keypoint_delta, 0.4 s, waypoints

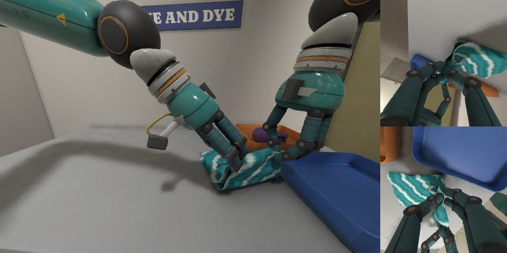R 181 123 227, -13 99 5, 33 9 -94, 0, tips 0 -9 147, 12 6 147, -12 6 148. L 76 119 198, 64 76 4, -33 24 91, 0, tips 0 4 146, 12 -7 148, -12 1 145. Base. Head 6 17. Camera 205, 0 29 96, 100 0 0

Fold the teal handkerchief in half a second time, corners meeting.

R494528526503502485504499484t500516492i500489495m500486494 L491533513508492506508492506t500486493i500514494m500507497 B500500500
